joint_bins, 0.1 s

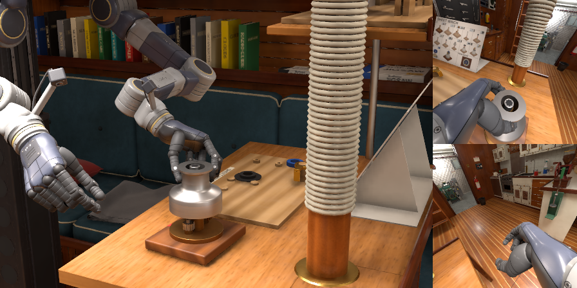R joints 96 75 -99 100 40 -35 101, 519 -468 1083, 61 36 -71, 50 -87 -1, 20, tips 15 23 124, 15 71 125, 6 43 74, -10 41 66, -21 39 59. L joints -1 53 -86 85 -2 -81 142, 517 -133 1013, 42 -56 -72, -80 -60 0, 52, tips 16 -10 124, 24 -77 125, 6 -77 125, -10 -43 56, -22 -42 51. Torso joints 701. Base. Camera 1083 -1165 1440, -43 85 -29, 89 45 -1

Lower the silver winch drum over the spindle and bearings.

128 128 128 128 128 128 128 52 128 128 128 128 128 128 128 128 128 128 128 128 128 128 128 128 126 126 124 125 132 131 98 128 128 128 128 128 128 128 128 128 128 128 128 128 128 128 128 128 128 128
